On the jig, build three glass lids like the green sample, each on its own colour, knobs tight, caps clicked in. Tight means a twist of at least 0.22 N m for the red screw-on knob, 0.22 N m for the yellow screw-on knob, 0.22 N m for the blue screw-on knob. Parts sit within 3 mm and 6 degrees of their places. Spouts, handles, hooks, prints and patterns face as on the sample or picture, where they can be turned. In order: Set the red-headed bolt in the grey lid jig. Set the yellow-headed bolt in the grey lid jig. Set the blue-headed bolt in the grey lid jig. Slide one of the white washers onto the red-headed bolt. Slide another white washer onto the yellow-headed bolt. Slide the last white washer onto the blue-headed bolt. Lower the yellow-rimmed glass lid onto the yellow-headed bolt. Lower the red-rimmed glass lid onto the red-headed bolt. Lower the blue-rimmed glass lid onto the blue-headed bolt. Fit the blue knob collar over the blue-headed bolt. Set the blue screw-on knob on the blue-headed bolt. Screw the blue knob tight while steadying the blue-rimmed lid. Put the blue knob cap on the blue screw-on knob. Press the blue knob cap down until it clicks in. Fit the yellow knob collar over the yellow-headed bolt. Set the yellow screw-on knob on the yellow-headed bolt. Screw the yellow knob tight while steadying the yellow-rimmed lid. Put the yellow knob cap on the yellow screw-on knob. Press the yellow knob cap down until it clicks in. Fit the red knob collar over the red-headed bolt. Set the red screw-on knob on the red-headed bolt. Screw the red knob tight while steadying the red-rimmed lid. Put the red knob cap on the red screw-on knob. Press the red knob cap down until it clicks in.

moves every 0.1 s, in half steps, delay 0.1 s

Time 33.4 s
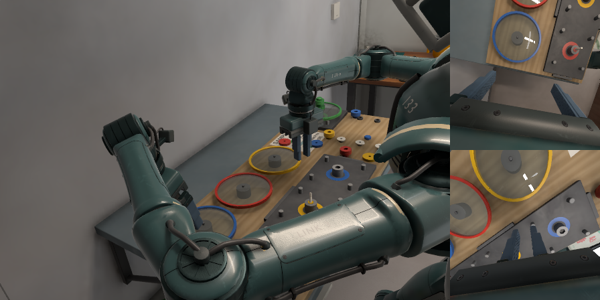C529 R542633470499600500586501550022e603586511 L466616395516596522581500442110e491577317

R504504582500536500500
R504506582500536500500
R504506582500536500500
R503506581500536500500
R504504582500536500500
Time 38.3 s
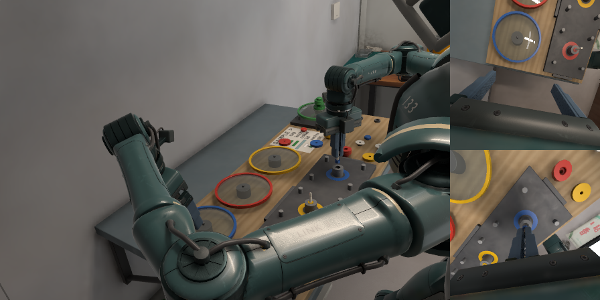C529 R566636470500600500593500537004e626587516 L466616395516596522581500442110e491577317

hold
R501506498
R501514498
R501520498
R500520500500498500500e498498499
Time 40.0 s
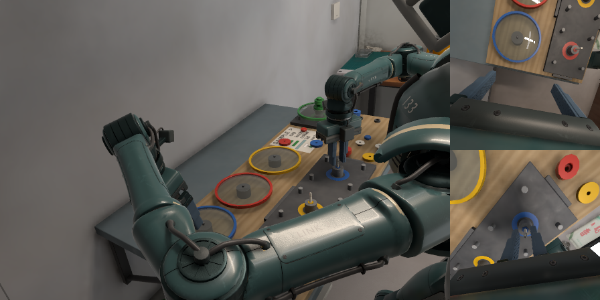C529 R567642469500600500592500538022e627588515 L466616395516596522581500442110e491577317

R504466505500502500500
R519456529500510500500
R536460556500518500500
R552474578500522500500
R560494588500524500500
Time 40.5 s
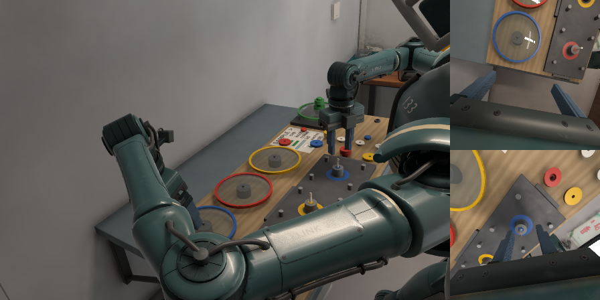C529 R570634475500600500595500532043e634584516 L466616395516596522581500442110e491577317

R563506593500524500500
R563510593501524498500
R562512592501526498500
R560516591500526500500
R555524584500522500500
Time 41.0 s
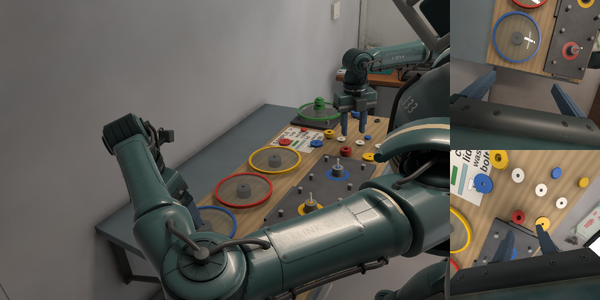C529 R586634499500600500599500510043e661580510 L466616395516596522581500442110e491577317

R545532570500520500500
R529532546
R513528519501506498500
R502516504
R500506500
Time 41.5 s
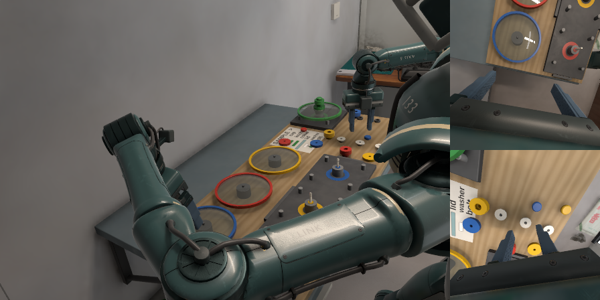C529 R596642514500600500600500496043e670578505 L466616395516596522581500442110e491577317

hold
hold
R500514497
R500528497
R500542500
R500546500
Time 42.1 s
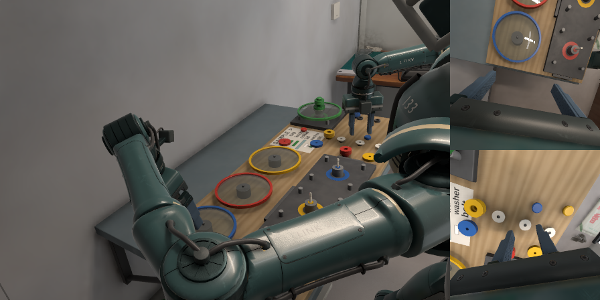C529 R596645514500600500600500496043e670578505 L466616395516596522581500442110e491577317

R500536500
R500522500
R500510500
hold
hold
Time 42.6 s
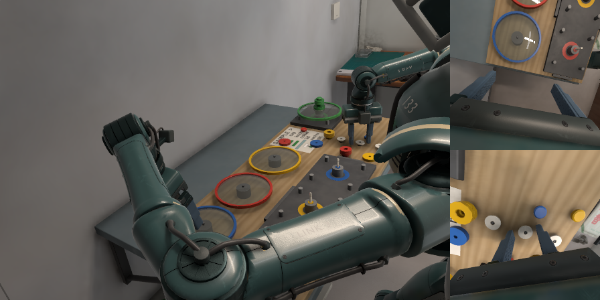C529 R596653514500600500600500496043e669580506 L466616395516596522581500442110e491577317

R500500500500500500460
R500500500500500500460
R500500500500500500460
hold
hold
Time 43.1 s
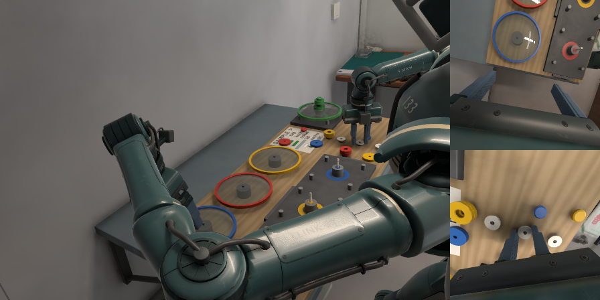C529 R596653514500600500600500496027e669580506 L466616395516596522581500442110e491577317

hold
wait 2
R500484500
R500466500
R498438496500496500500
R494418488500492500500
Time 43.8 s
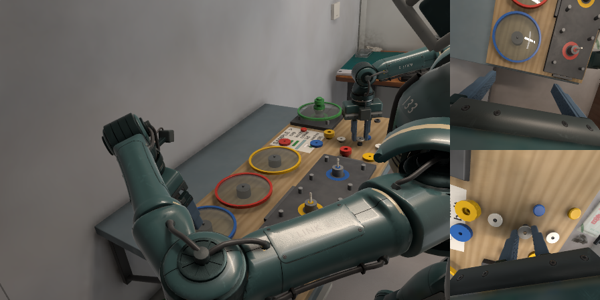C529 R596648514501600500600499496026e669579505 L466616395516596522581500442110e491577317

R481410471500488500500
R468420452500486500500
R453442431500484500500
R444466417500486500500e434506533
R439486411498486499500e417506536
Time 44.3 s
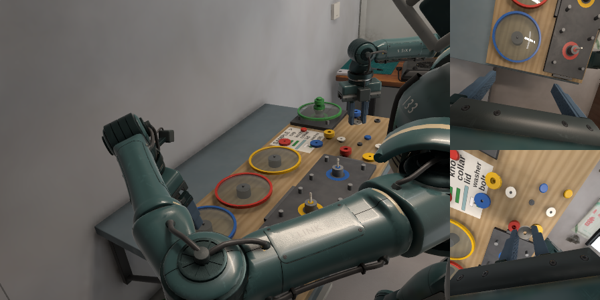C529 R588629502500600501600500508026e665579508 L466616395516596522581500442110e491577317

R437496410498486499500
R437502410500486500500
R436502408499486502500
R436502408499486502500
R436500408499486502500
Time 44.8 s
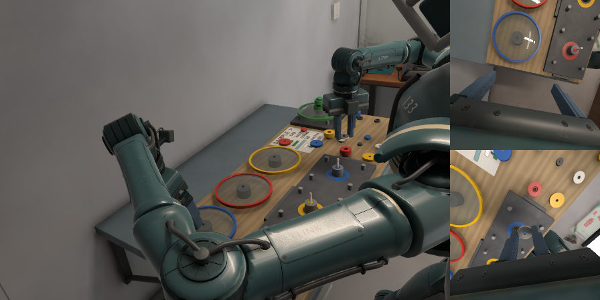C529 R572628478500600500598500520026e639582516 L466616395516596522581500442110e491577317

R437500410500486500500
R437500410500484500500e374504480
R436500408499484502500e378498470
R437500407499486502500
R438500408498486499500
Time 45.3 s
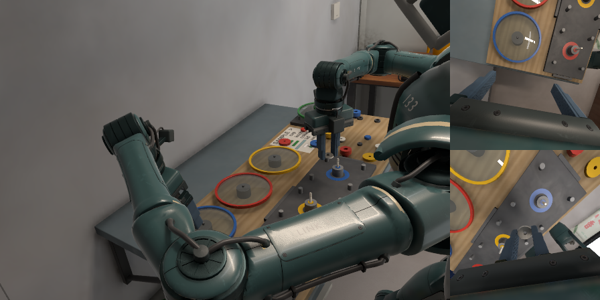C529 R555628454500600501594500533026e606583512 L466616395516596522581500442110e491576317

R436498408498486499500
R437500410499486502500
R437500407499486502500
R437500407499486502500
R438500408499486502500
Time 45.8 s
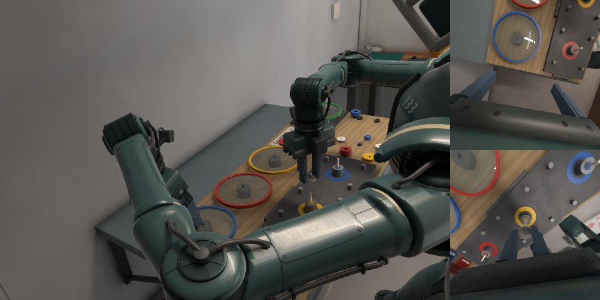C529 R539628430501600500589499545026e578583497 L466616395516596522581500442110e491577317

R439500411499484502500
R437500410499484502500
R436502408500486500500
R439506411500486500500
R448512422499488502500
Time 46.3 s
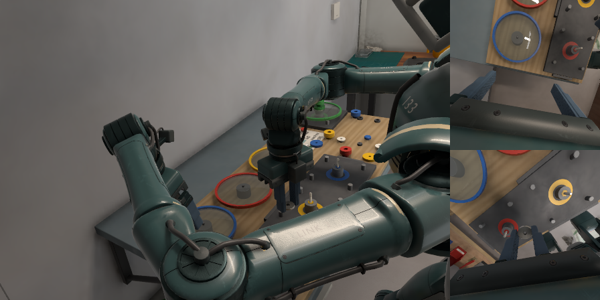C529 R523628406501600501583499556026e561581474 L466616395516596522581500442110e491577317

R459518441499492502500
R475518467499494502500
R489516487
R498510499
hold
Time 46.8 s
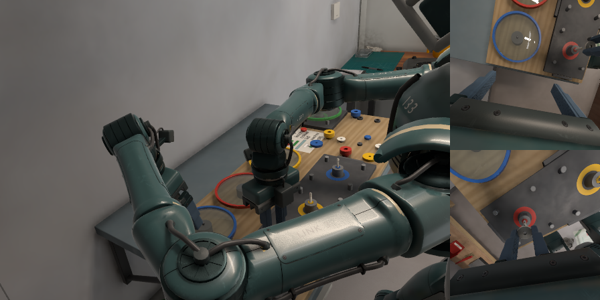C529 R515632395500600500579500561026e555582459 L466616395516596522581500442110e491577317

hold
hold
R499512502
R499524502
R499532502
R499534502
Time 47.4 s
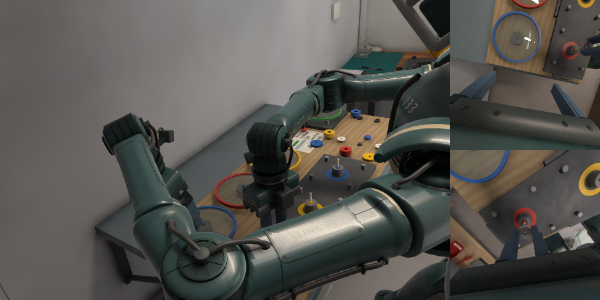C529 R515635395500600500579500561026e555583459 L466616395516596522581500442110e491577317

R499534502
R499534502
R500528500
R500522500
R500512500
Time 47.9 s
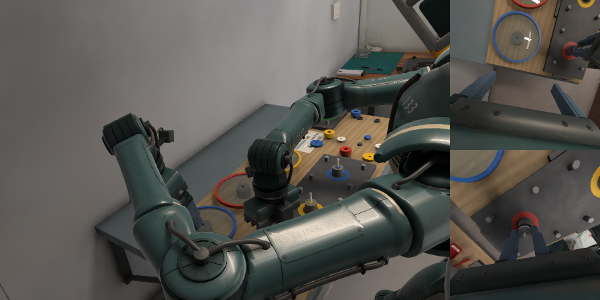C529 R515643396500600500579500561026e556588459 L466616395516596522581500442110e491577317

hold
R500500500
hold
R500500500500500500517
hold
hold
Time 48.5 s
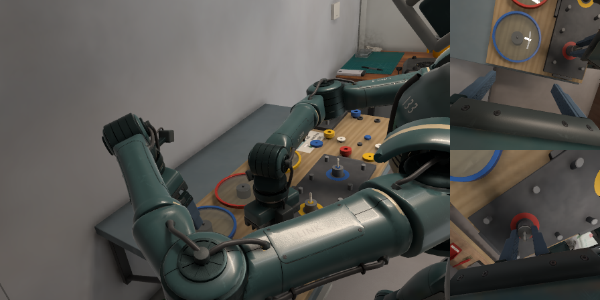C529 R515645396500600500579500561030e556588459 L466616395516596522581500442110e491577317

hold
hold
hold
R500482500
R502462501
R514442515
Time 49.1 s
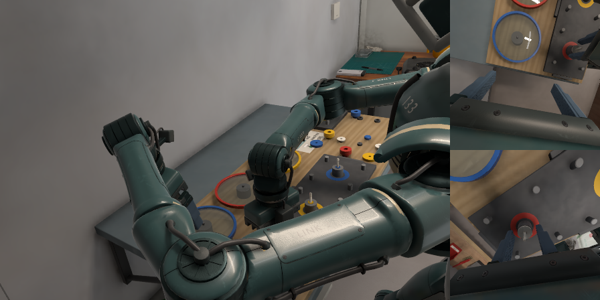C529 R515644396500600500579500561043e556588459 L466616395516596522581500442110e491577317

R530436534
R548452560e524484569
R565476577e538502587
R574492586
R574500586
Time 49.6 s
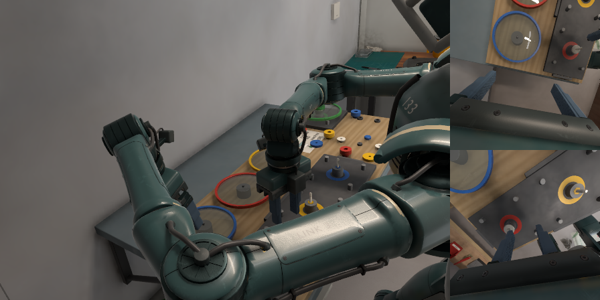C529 R525632407500600500579500561043e560583473 L466616395516596522581500442110e491577317

R575504587
R575504587
R575504587501500498500
R575506587
R575504587
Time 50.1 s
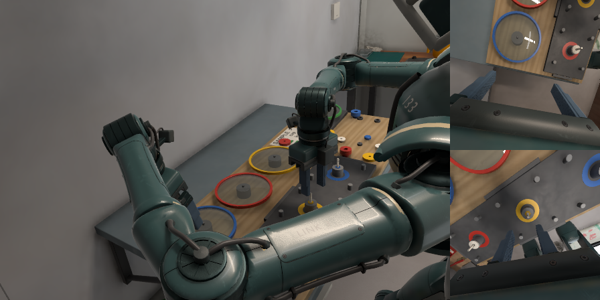C529 R544632429500600500579500561043e578584496 L466616395516596522581500442110e491577317

R575504587
R574504586
R575504584
R575504584
R574504586
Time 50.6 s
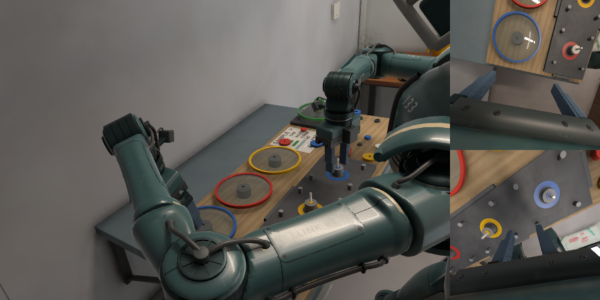C529 R563632451500600500579500561043e607585513 L466616395516596522581500442110e491577317

R574504586
R575502584
R575502587
R574502586
R574502586
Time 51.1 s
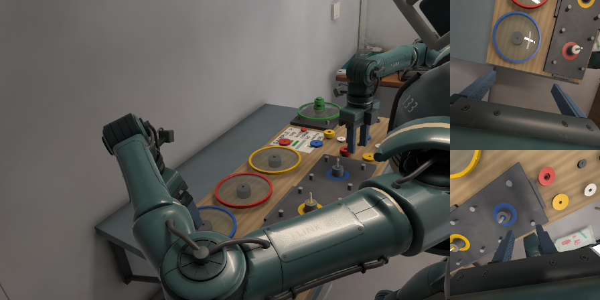C529 R582633474500600500579500561043e646582514 L466616395516596522581500442110e491577317

R574502586
R575506584
R573510583
R566524576e569486449
R552536560e544496463
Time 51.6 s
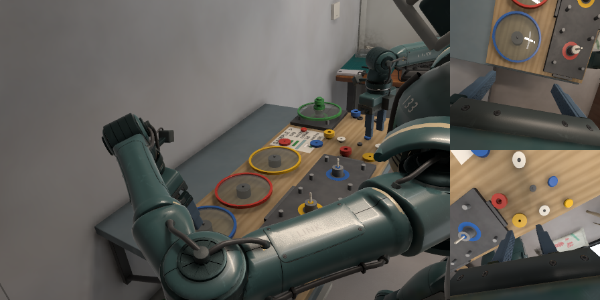C529 R601634496500600500579500561043e677575500 L466616395516596522581500442110e491577317

R532538538
R514530515
R503518502
hold
hold
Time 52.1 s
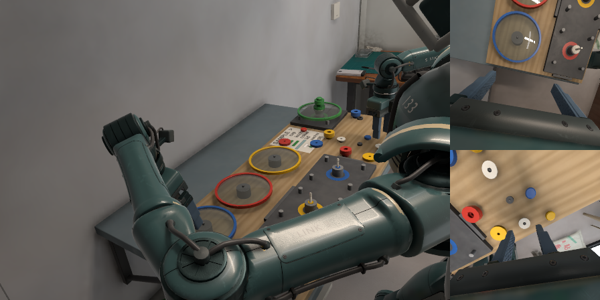C529 R609642505500600500579500561043e683574495 L466616395516596522581500442110e491577317

hold
R497514500
R497528500
R500542500
R500546500
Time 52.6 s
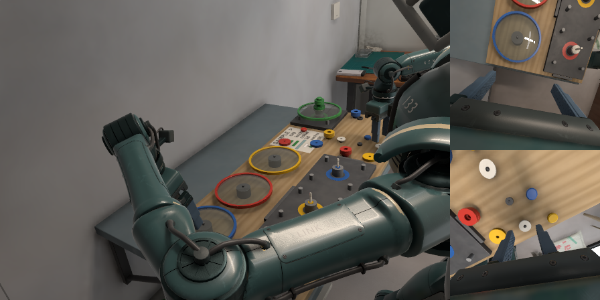C529 R609646505500600500579500561043e682575496 L466616395516596522581500442110e491577317

R500536500
R500520500
R500510500
hold
hold
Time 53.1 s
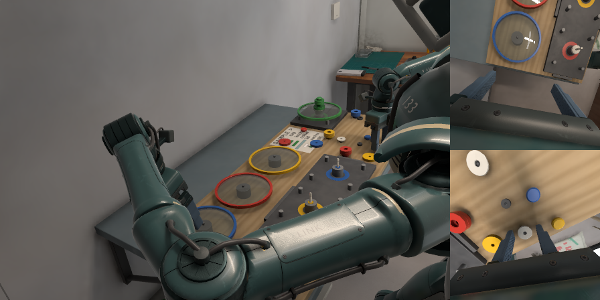C529 R609653505500600500579500561043e680575497 L466616395516596522581500442110e491577317

R500498500500500500460
R500498500500500500460
R500500500500500500461
hold
hold
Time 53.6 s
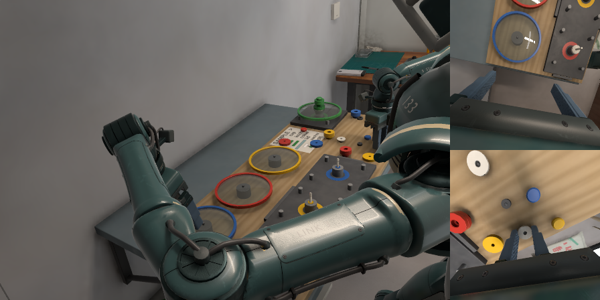C529 R609653505500600500579500561026e680575497 L466616395516596522581500442110e491577317

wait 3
R500486500
R498466499
R496436495
R491416489
R476410472
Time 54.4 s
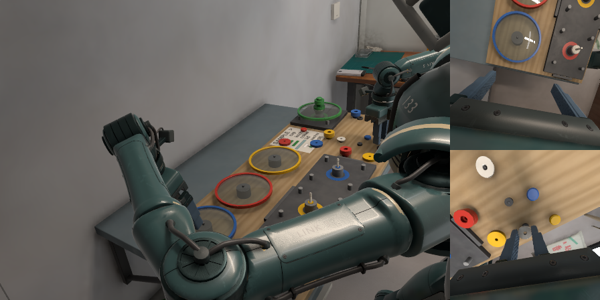C529 R609646504500600500579500561025e682574496 L466616395516596522581500442110e491577317

R459418455
R442444438
R428468425
R421488418
R421496418
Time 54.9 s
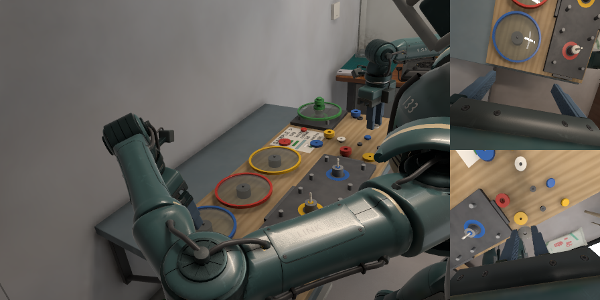C529 R597628492500600501579499561025e671577504 L466616395516596522581500442110e491577317

R422500416e372514550
R422500416e360508536
R422500416
R423500419
R421500418499500502500
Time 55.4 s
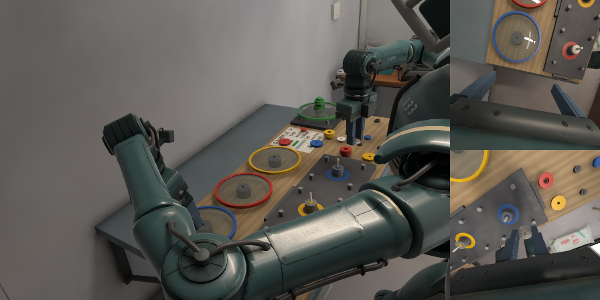C529 R577628470501600501579499561025e635581516 L466616395516596522581500442110e491577317

R422500416
R422500416
R422500416
R421502418
R425506420
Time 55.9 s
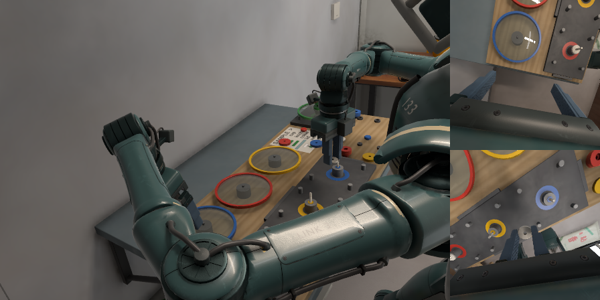C529 R556628448501600500579499561025e599583510 L466616395516596522581500442110e491577317

R435512430
R448518445
R471518469
R487516488
R498510499
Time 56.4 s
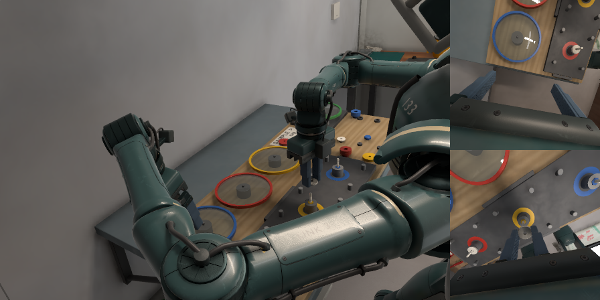C529 R541631432500600501579499561025e579584497 L466616395516596522581500442110e491577317

hold
hold
R500500500
R500502500
R500512500
R500522500
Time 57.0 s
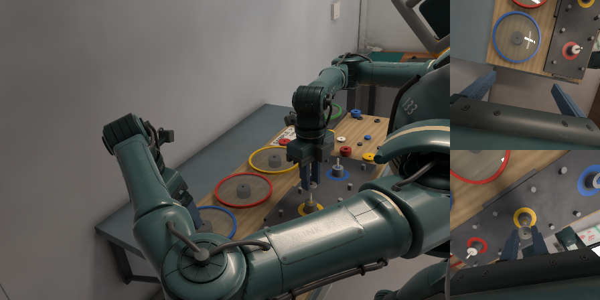C529 R541633432500600500579500561025e579585497 L466616395516596522581500442110e491577317

R499530502
R499534502
R500536500
R500534500
R500530500
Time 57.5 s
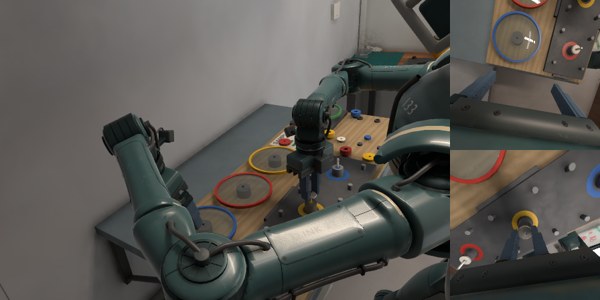C529 R541641432500600500579500561025e580589497 L466616395516596522581500442110e491577317

R500522500
R500512500
hold
hold
R500500500500500500518
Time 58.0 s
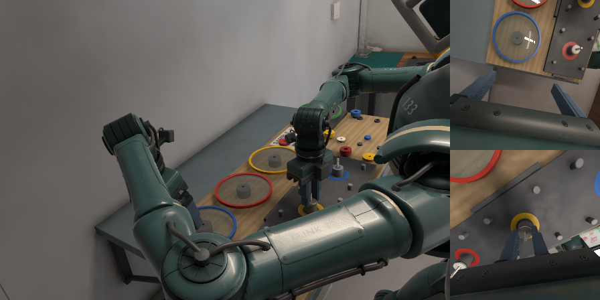C529 R541645432500600500579500561025e580591497 L466616395516596522581500442110e491577317

hold
hold
hold
hold
hold
R500484500
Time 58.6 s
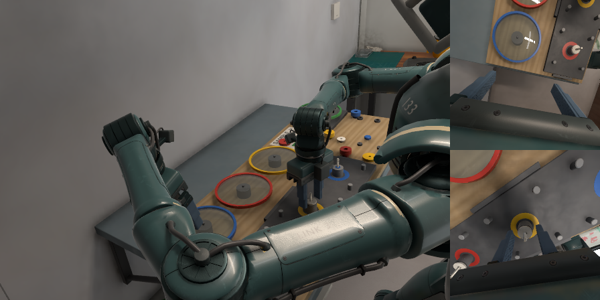C529 R541645432500600500579500561043e580591497 L466616395516596522581500442110e491577317

R502466501
R507446515
R515436533
R528450560
R540474581
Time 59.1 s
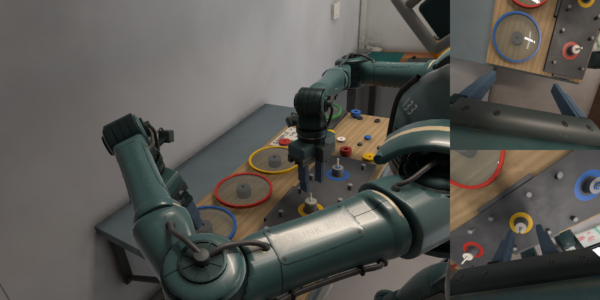C529 R543633437500600500579500561043e582586500 L466616395516596522581500442110e491577317

R545492595e594490554
R545500597e604490551
R547504596
R547504596
R545502595
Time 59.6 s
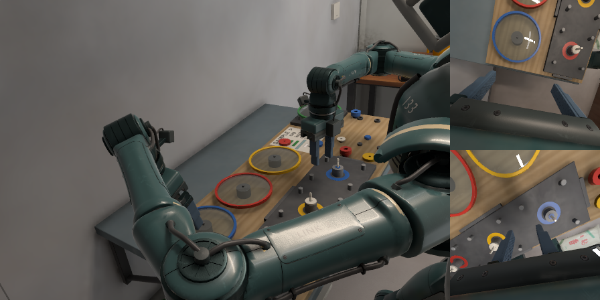C529 R555632461500600500579500561043e607583513 L466616395516596522581500442110e491577317

R545502595
R547504596
R547504596
R544502596
R544502596
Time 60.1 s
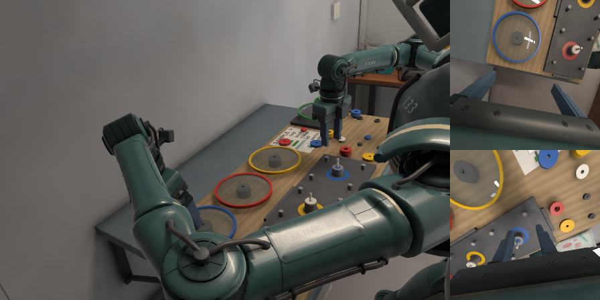C529 R567633486500600500579500561043e634582516 L466616395516596522581500442110e491577317

R545504595500500500500
R547504596
R545508595
R543514593
R537526582
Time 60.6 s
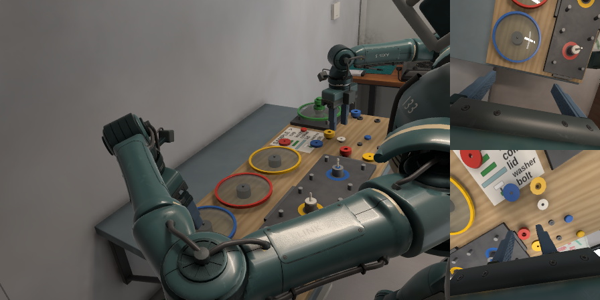C529 R578634512500600500579500561043e653581513 L466616395516596522581500442110e491577317

R528536563
R516538536
R507530515
R500516503
hold
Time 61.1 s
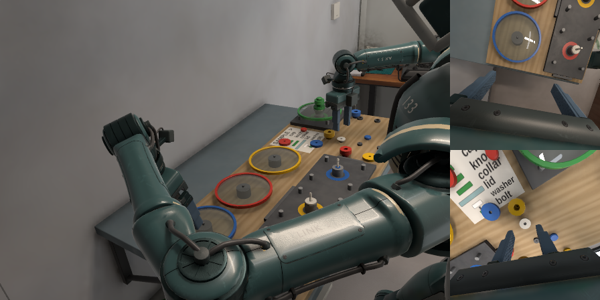C529 R584642523500600500579500561043e658581511 L466616395516596522581500442110e491577317

R500500500
hold
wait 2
R498514499
R500528497
R501542498
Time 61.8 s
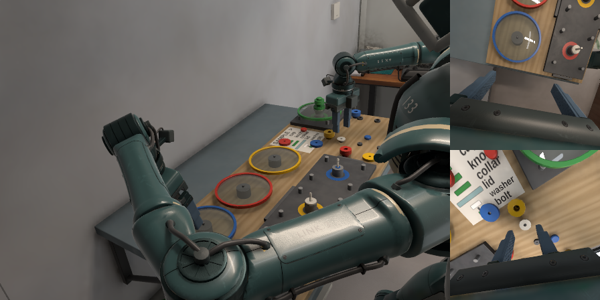C529 R583644523500600500579500561043e658582511 L466616395516596522581500442110e491577317

R500546500e496502502
R500538500
R499520502
R500510500
hold
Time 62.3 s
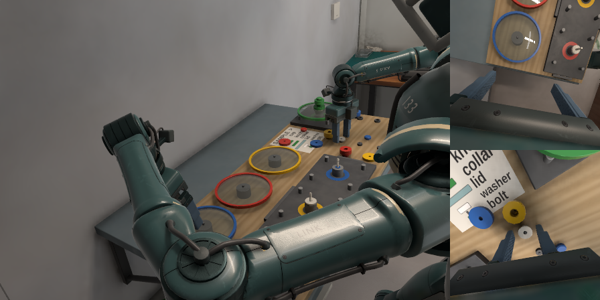C529 R583653523500600500579500561043e657583511 L466616395516596522581500442110e491577317

hold
R500498500500500500460
R502498501500500500460
R502500501500500500460
R500500500
hold
R500500500500500500464
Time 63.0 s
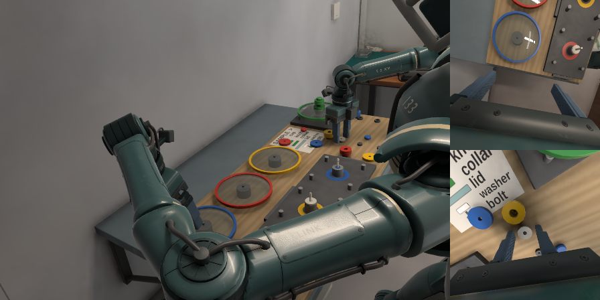C529 R584653523500600500579500561036e657583511 L466616395516596522581500442110e491577317

R500500500
hold
hold
hold
R500486500
R500470500
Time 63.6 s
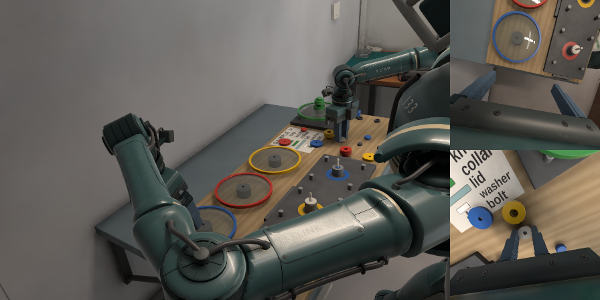C529 R584653523500600500579500561025e657583511 L466616395516596522581500442110e491577317

R500444497
R498426489
R493414472
R487418453
R479436430
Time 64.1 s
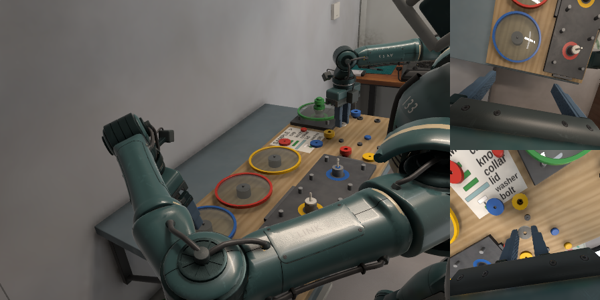C529 R583636519500600500579500561025e658580511 L466616395516596522581500442110e491577317

R472460413
R468480405
R469492400e452498515
R469500400e445496514
R469502400e432504512
